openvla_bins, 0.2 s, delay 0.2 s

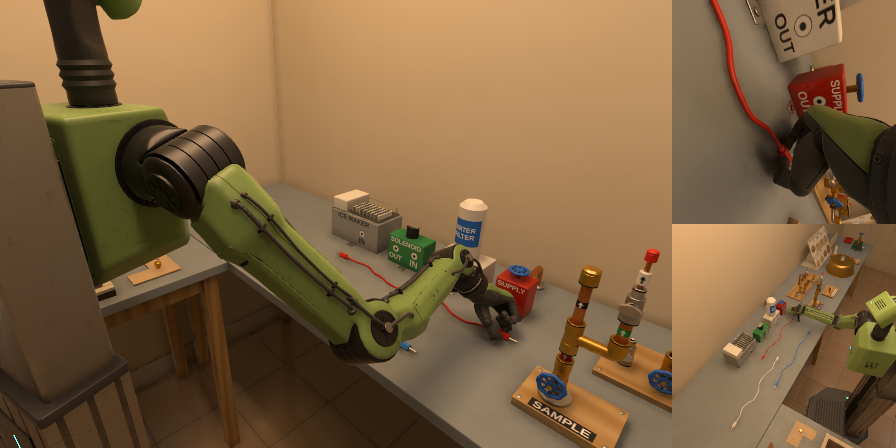R 369 250 842, 34 93 -15, 73 -16 66, 3, tips 17 33 106, 18 59 107, 6 43 73, -10 40 65. Base. Camera 567, 0 -92 -40

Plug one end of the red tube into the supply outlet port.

128 123 126 128 128 128 0 128 129 128 128 128 128 128 128 127 128 128 127 128 128 128
